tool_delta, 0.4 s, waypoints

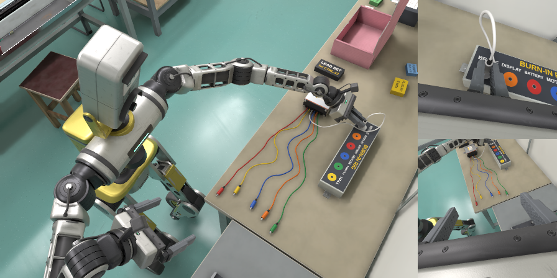R -134 750 267, 61 57 55, 68 -1 -74, 110. L 484 1092 745, 75 52 -41, -48 1 -87, 11. Base. Camera 1163, -6 84 54, 100 7 0

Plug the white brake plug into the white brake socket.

R500501501500500500500 L480501511500498500489 B500500500
